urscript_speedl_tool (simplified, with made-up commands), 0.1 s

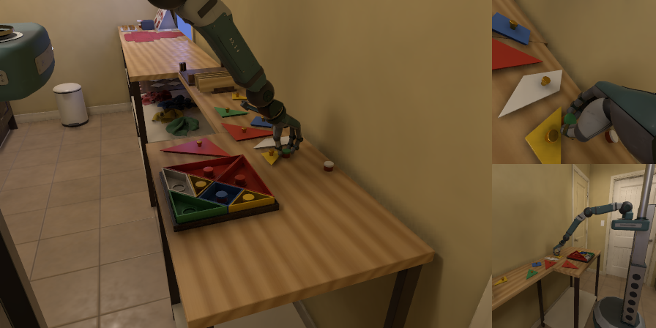R 122 508 1018, 0 100 0, 83 0 56, 22, tips 15 26 125, 22 62 126, 4 63 126. Base. Camera 532, 0 48 88, 100 1 0

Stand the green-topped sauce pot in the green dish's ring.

speedl(in_tool([0.001, 0.002, -0.025, 0.00, 0.00, 0.00]), a=5)
rq_move(237)
set_thumb([0.001, 0.012, -0.004])
set_index([0.000, 0.000, 0.000])
set_middle([0.000, 0.000, 0.000])
set_base([0.000, 0.000, 0.00])
